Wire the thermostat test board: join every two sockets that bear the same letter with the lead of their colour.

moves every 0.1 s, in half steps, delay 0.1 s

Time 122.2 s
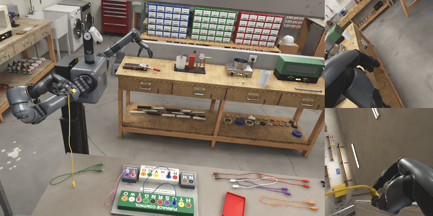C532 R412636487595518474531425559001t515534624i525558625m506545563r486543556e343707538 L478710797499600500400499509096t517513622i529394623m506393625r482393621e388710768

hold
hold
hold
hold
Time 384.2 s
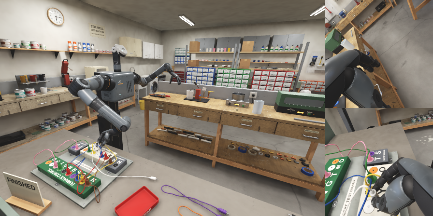C519 R405640455466569437423518562001t515533623i524558625m506545563r486543556e384545456 L538574691500600501411499546096t517513622i529394623m506393625r482393621e444573698

hold
hold
hold
hold
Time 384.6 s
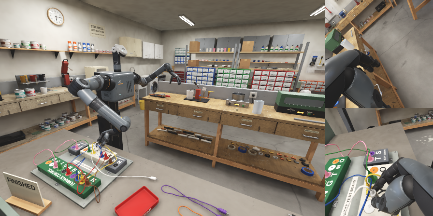C519 R405640454466569437423518562001t515533623i524557625m506545563r486543556e384545456 L538574691500600501411499546096t517513622i529394623m506393625r482393621e444573698

R501500498
R499502496
R498504493
R499504491499500498500
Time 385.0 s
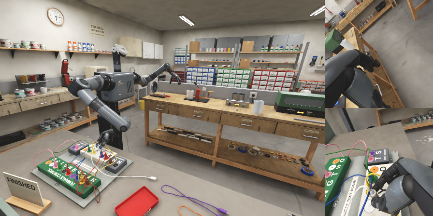C519 R405641454466569437423518562001t515533623i524557625m506545563r486543556e384545456 L538574691500600501411499546096t517513622i529394623m506393625r482393621e444573698

R499502491
R499502491
R499504491498500499500
R499504489
